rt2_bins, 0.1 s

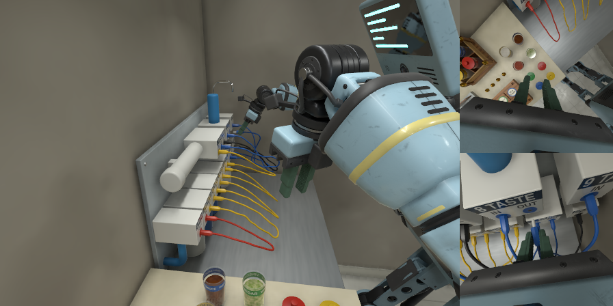R 635 -492 318, 53 0 -85, 0 -100 1, 14. L 450 272 458, 15 -20 -97, -82 -57 -1, 26. Base. Camera 496 688 693, 15 -91 -38, -99 -15 -3

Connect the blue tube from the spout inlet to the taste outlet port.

0 131 128 129 128 128 128 255 128 128 128 128 128 128 195 128 128 128
